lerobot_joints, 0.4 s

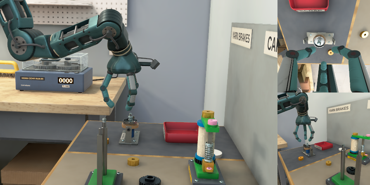R joints 37 17 95 38 -97 116, 448 -194 115, 0 0 -100, -80 -60 0, 52, tips 0 -34 152, 30 17 152, -30 17 152. Torso joints 811. Camera 105 -1197 365, 36 91 -20, 93 -36 3
{"j1.pos": 37.1, "j2.pos": 17.3, "j3.pos": 94.8, "j4.pos": 38.3, "j5.pos": -97.2, "j6.pos": 115.8, "grip.pos": 35, "thumb_x.pos": 0.0, "thumb_y.pos": -34.4, "thumb_z.pos": 152.4, "index_x.pos": 29.9, "index_y.pos": 17.3, "index_z.pos": 152.3, "middle_x.pos": -29.8, "middle_y.pos": 17.2, "middle_z.pos": 152.4, "t1.pos": 811.0}

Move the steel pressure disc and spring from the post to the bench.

{"j1.pos": 34.2, "j2.pos": 19.0, "j3.pos": 82.5, "j4.pos": 37.2, "j5.pos": -86.3, "j6.pos": 113.2, "grip.pos": 36, "thumb_x.pos": 0.0, "thumb_y.pos": -35.0, "thumb_z.pos": 152.4, "index_x.pos": 29.9, "index_y.pos": 17.5, "index_z.pos": 152.3, "middle_x.pos": -30.1, "middle_y.pos": 17.6, "middle_z.pos": 152.3, "t1.pos": 811.1}
